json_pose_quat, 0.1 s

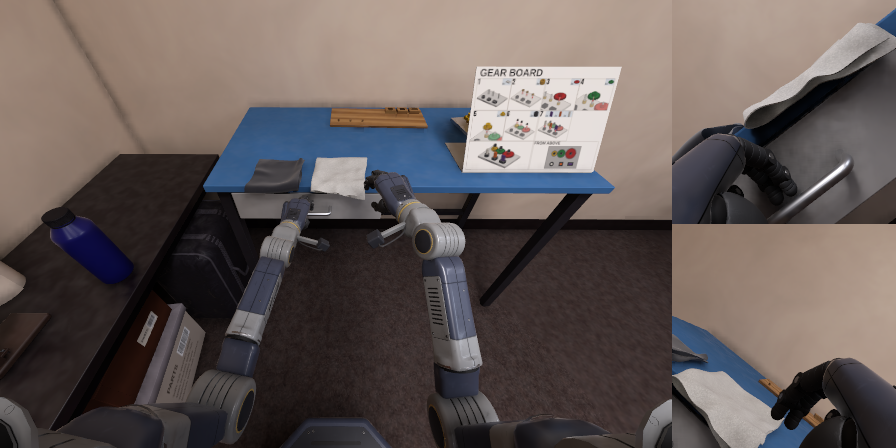R 620 -92 906, 67 23 -71, 67 24 70, 31, tips 15 23 124, 23 70 125, 6 70 125, -10 40 66, -21 39 59. L 704 92 755, 63 -10 -77, -76 11 -64, 30, tips 15 -24 124, 23 -69 125, 6 -70 125, -10 -41 66, -21 -39 59. Base. Head 0 46. Camera 114 0 1323, 70 0 -72, 0 -100 0
{"right": {"position": [0.620, -0.092, 0.906], "rotation": [0.221, 0.533, 0.755, 0.310], "gripper": 0.031, "thumb": [0.015, 0.023, 0.124], "index": [0.023, 0.070, 0.125], "middle": [0.006, 0.070, 0.125], "ring": [-0.010, 0.040, 0.066], "little": [-0.021, 0.039, 0.059]}, "left": {"position": [0.704, 0.092, 0.755], "rotation": [0.221, -0.614, 0.712, -0.259], "gripper": 0.030, "thumb": [0.015, -0.024, 0.124], "index": [0.023, -0.069, 0.125], "middle": [0.006, -0.070, 0.125], "ring": [-0.010, -0.041, 0.066], "little": [-0.021, -0.039, 0.059]}, "base": [0.000, 0.000, 0.000], "head": [0.002, 0.799]}

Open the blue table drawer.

{"right": {"position": [0.620, -0.092, 0.905], "middle": [0.006, 0.070, 0.126], "ring": [-0.010, 0.041, 0.065]}, "left": {"gripper": 0.023, "thumb": [0.015, -0.028, 0.124], "index": [0.023, -0.065, 0.125], "middle": [0.006, -0.065, 0.125], "ring": [-0.010, -0.041, 0.065], "little": [-0.021, -0.039, 0.060]}}
